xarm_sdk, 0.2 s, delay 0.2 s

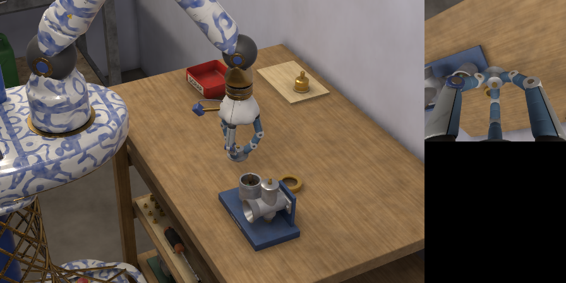R 396 -260 112, 0 -1 -100, 77 64 -1, 21, tips 0 -20 145, 16 9 145, -16 9 145. Base. Camera -232 -1397 1094, 36 72 -60, 90 -45 0
arm.set_servo_cartesian([395.7, -259.7, 111.8, -179.7, 0.4, 130.1])
arm.set_gripper_position(128)
arm.move_thumb(0.0, -19.8, 145.3)
arm.move_index(15.6, 9.0, 145.1)
arm.move_middle(-16.0, 8.7, 145.2)
base.move(0.0, 0.0, 0.0)

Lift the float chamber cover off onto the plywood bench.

arm.set_servo_cartesian([400.3, -216.6, 45.2, -179.7, 0.4, 130.1])
arm.set_gripper_position(39)
arm.move_thumb(0.0, -6.8, 139.3)
arm.move_index(-2.1, -0.3, 135.1)
arm.move_middle(1.5, 0.0, 135.2)
base.move(0.0, -0.1, 0.0)
